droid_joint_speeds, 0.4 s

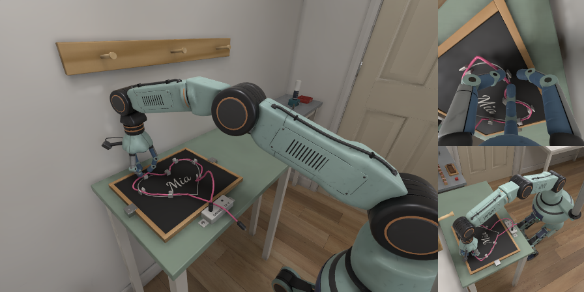R joints -15 51 40 -4 78 75, 636 169 822, -1 -1 -100, 51 -86 1, 25, tips 0 -20 146, 17 10 146, -18 10 147. Torso joints 129. Base. Camera 50 448 1271, 56 -66 -50, -75 -66 3

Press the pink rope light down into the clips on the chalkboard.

[0.00, 0.03, 0.04, 0.00, -0.07, 0.01, 0.83, 0.000, 0.000, 0.000, 0.000, 0.000, 0.000, 0.000, 0.000, 0.000, 0.000, 0.000, 0.000, 0.000]
